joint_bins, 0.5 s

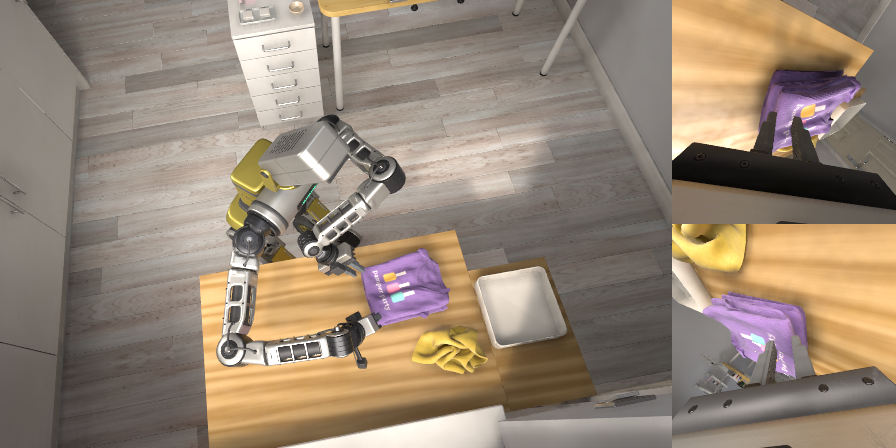R joints 73 65 -65 104 -69 71 -109, 456 -197 98, 14 63 -77, -53 -61 -59, 22. L joints 114 -16 -98 103 -98 100 69, 338 -94 99, 61 21 -76, 53 61 59, 22. Torso joints 230. Base. Camera 563 -472 1459, -25 32 -91, 85 53 -4

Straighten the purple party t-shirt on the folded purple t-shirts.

151 121 127 127 119 163 158 51 127 151 151 133 141 120 98 50 128 128 128 128
